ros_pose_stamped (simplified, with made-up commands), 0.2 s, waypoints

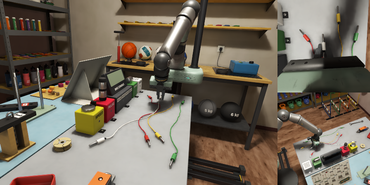R 511 -12 34, -40 -1 -92, -5 100 1, 13. Base. Camera 1398 118 347, -91 -26 -32, -29 95 5
pose: {position: {x: 0.5105, y: -0.0117, z: 0.0336}, orientation: {x: 0.023, y: -0.979, z: 0.002, w: 0.205}}
gripper: {position: 0.0128}
base: {forward: 0.0000, left: 0.0000, turn_left: 0.000}

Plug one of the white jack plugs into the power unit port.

pose: {position: {x: 0.5040, y: -0.0156, z: 0.0509}, orientation: {x: 0.085, y: -0.975, z: 0.015, w: 0.204}}
gripper: {position: 0.0001}
base: {forward: 0.0000, left: 0.0001, turn_left: 0.000}
